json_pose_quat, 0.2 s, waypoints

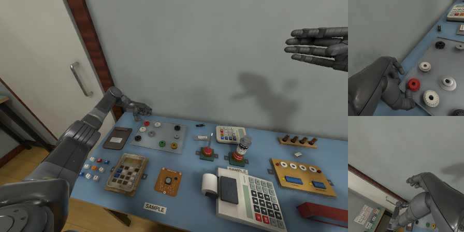R 461 -112 505, -19 98 -3, 98 19 -1, 96, tips 15 -12 123, 21 106 124, 4 106 125, -13 107 122, -28 104 102. L 588 417 36, -17 -35 -92, -90 44 0, 25, tips 16 -19 106, 16 -75 108, 6 -43 74, -10 -40 66, -21 -40 59. Camera 103 32 568, 70 28 -65, 36 -93 -2
{"right": {"position": [0.461, -0.112, 0.505], "rotation": [0.540, -0.458, -0.553, -0.439], "gripper": 0.096, "thumb": [0.015, -0.012, 0.123], "index": [0.021, 0.106, 0.124], "middle": [0.004, 0.106, 0.125], "ring": [-0.013, 0.107, 0.122], "little": [-0.028, 0.104, 0.102]}, "left": {"position": [0.588, 0.417, 0.036], "rotation": [0.171, 0.517, -0.832, 0.106], "gripper": 0.025, "thumb": [0.016, -0.019, 0.106], "index": [0.016, -0.075, 0.108], "middle": [0.006, -0.043, 0.074], "ring": [-0.010, -0.040, 0.066], "little": [-0.021, -0.040, 0.059]}}

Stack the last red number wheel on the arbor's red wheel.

{"left": {"position": [0.582, 0.406, 0.025]}}
